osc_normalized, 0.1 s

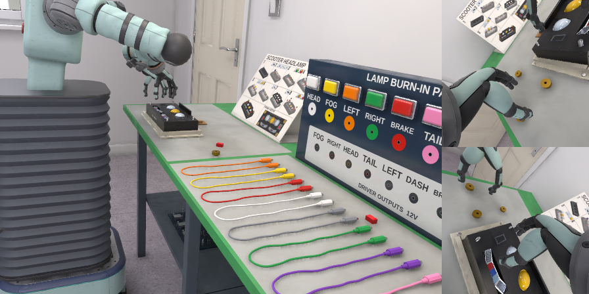R 392 -9 93, -2 1 -100, 89 46 -1, 60, tips 13 3 104, 17 76 106, 4 76 105. L 395 161 65, -2 -5 -100, -94 33 0, 59, tips 13 -3 105, 18 -75 105, 3 -75 106. Base. Camera 22 -1431 381, 38 87 -31, 92 -38 7

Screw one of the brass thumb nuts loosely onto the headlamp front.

[0.007, 0.060, -0.037, -0.009, 0.002, 0.034, -0.50, 0.000, 0.000, 0.000, 0.000, 0.000, 0.000, 0.000, 0.000, 0.000, 0.007, 0.071, -0.017, 0.023, -0.011, -0.086, -0.45, 0.000, 0.000, 0.000, 0.000, 0.000, 0.000, 0.000, 0.000, 0.000, 0.000, 0.000, 0.000]
